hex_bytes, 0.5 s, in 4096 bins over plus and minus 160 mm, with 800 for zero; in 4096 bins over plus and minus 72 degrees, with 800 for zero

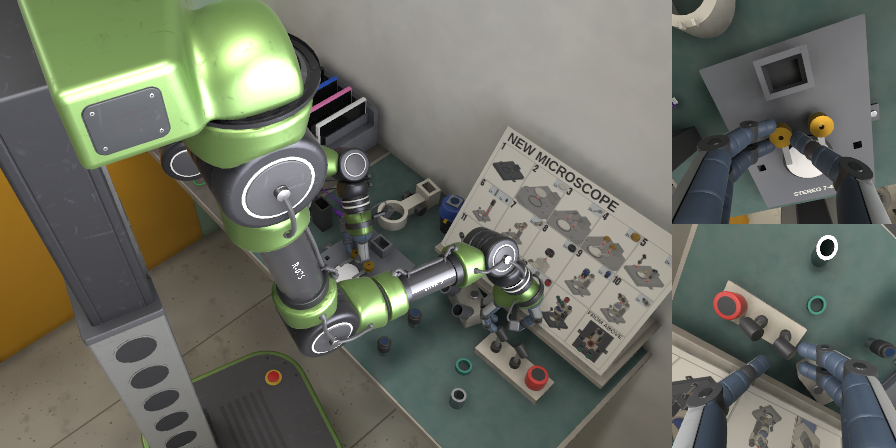R 333 1147 665, 0 100 0, -98 0 18, 30, tips 0 -24 146, 12 23 147, -12 23 146. L 41 1224 898, -1 100 0, 32 0 -95, 14, tips 0 15 144, 12 -17 146, -12 -16 146. Base. Camera 1991, 0 78 63, 100 0 0

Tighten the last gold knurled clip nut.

800800800800800800C348008008008008008008008008008078058077FE7FC665D8480086381D8007A08188007A0818800800800
